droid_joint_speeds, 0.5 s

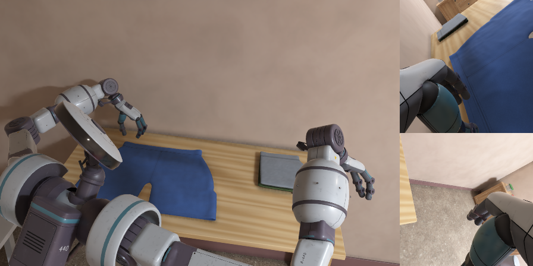R joints 55 94 15 105 66 -102 26, 560 -695 361, -17 -27 -95, 88 -47 -2, 119, tips 21 -14 152, 30 130 154, 6 130 155. L joints 110 56 -62 77 106 -78 -51, 834 379 83, 0 -1 -100, -37 93 0, 49, tips 21 -23 153, 30 -93 154, 6 -93 154. Torso joints 268. Base. Camera -624 -811 1224, 75 42 -52, 51 -86 5

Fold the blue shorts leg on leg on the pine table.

[0.10, -0.17, -0.09, 0.00, 0.11, -0.03, -0.12, 0.00, 0.000, 0.000, 0.000, 0.000, 0.000, 0.000, 0.000, 0.000, 0.000, 0.00, 0.00, 0.00, 0.00, 0.00, 0.00, 0.00, 0.59, 0.000, 0.000, 0.000, 0.000, 0.000, 0.000, 0.000, 0.000, 0.000, 0.000, 0.000, 0.000, 0.000]
